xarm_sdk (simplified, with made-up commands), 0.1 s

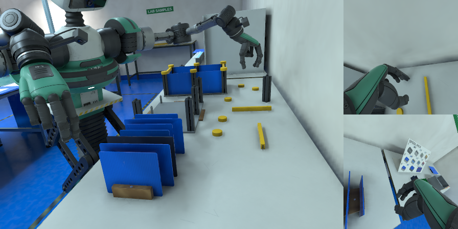R 503 -301 1009, 1 1 -100, 97 -26 1, 18, tips 15 30 124, 24 63 126, 6 64 125, -10 40 66, -22 39 60. L 512 482 992, 0 -1 -100, -49 -87 1, 42, tips 15 -18 124, 24 -75 126, 6 -75 125, -10 -40 66, -21 -39 60. Base. Camera 947 -470 1184, -65 68 -35, 74 66 -10
right.set_servo_cartesian([502.5, -300.7, 1008.5, 179.6, -0.5, 75.0])
right.set_gripper_position(159)
right.move_thumb(14.6, 30.4, 124.2)
right.move_index(24.1, 63.2, 125.8)
right.move_middle(6.2, 63.5, 125.2)
right.move_ring(-9.8, 40.1, 66.0)
right.move_little(-21.5, 39.1, 59.6)
left.set_servo_cartesian([512.4, 482.4, 992.5, 179.3, -0.2, -29.5])
left.set_gripper_position(373)
left.move_thumb(14.8, -18.4, 124.5)
left.move_index(23.8, -75.4, 125.6)
left.move_middle(6.3, -75.5, 125.4)
left.move_ring(-9.8, -40.2, 66.4)
left.move_little(-21.2, -38.9, 59.7)
base.move(0.0, 0.0, 0.0)

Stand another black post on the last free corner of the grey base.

right.set_servo_cartesian([502.8, -300.7, 1008.3, 179.6, -0.4, 75.0])
right.set_gripper_position(163)
right.move_thumb(14.6, 30.1, 124.2)
right.move_index(24.1, 63.3, 125.8)
right.move_middle(6.2, 63.7, 125.3)
right.move_ring(-9.9, 40.4, 65.7)
right.move_little(-21.3, 39.3, 59.6)
left.set_servo_cartesian([531.0, 552.2, 989.0, 179.8, -0.1, -22.8])
left.set_gripper_position(372)
left.move_thumb(15.0, -18.3, 124.5)
left.move_index(23.8, -75.5, 125.6)
left.move_middle(6.3, -75.0, 125.3)
left.move_ring(-9.9, -40.4, 65.9)
left.move_little(-21.4, -39.3, 59.3)
base.move(0.1, 0.1, 0.0)
